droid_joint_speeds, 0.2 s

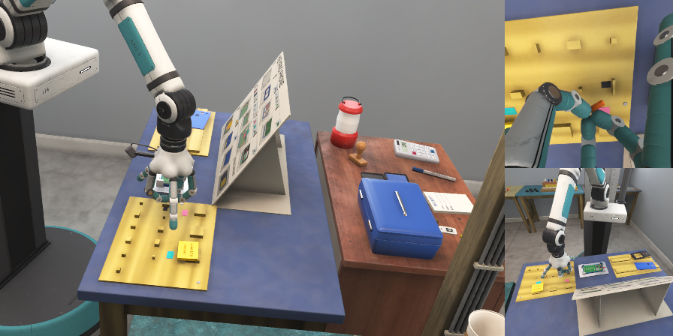R joints 17 41 99 -2 40 -64, 588 -166 46, -1 -2 -100, 67 74 -2, 5, tips 0 -10 132, 108 -35 134, 6 8 133, -7 9 133, -103 -34 136. Torso joints 675. Base. Camera 1024 -1135 786, -21 84 -51, 94 31 12

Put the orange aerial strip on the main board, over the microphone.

[-0.18, -0.16, 0.29, -0.03, -0.15, -0.98, 1.00, 0.000, 0.000, 0.000, 0.000, 0.000, 0.000, 0.000, 0.000, 0.000, 0.000, 0.000, 0.000, 0.000, 0.000, 0.000, 0.000, 0.000, 0.000, 0.00]
